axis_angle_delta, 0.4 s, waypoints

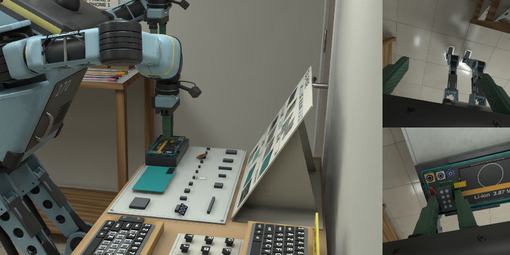R 423 -59 900, 0 0 -100, -1 -100 0, 26. L 329 231 1105, 0 0 -100, 0 -100 0, 110. Base. Camera 756 -1616 1405, -16 94 -29, 98 17 1

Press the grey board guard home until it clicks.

right position: 0.0 0.0 0.3
left position: 0.0 0.0 0.0
base: 0.0 0.0 0.0
